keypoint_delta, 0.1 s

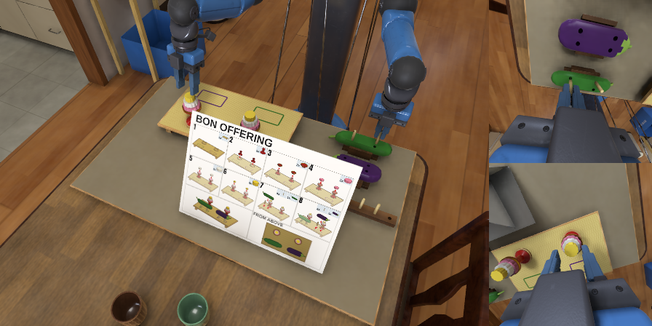R -189 674 789, -10 98 -14, -82 0 58, 43. L 362 746 658, 3 100 7, -90 0 44, 7. Base. Camera 1595, -3 80 60, 100 3 0

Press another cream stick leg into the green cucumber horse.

R500500500 L500500500506500498494500503 B500500500
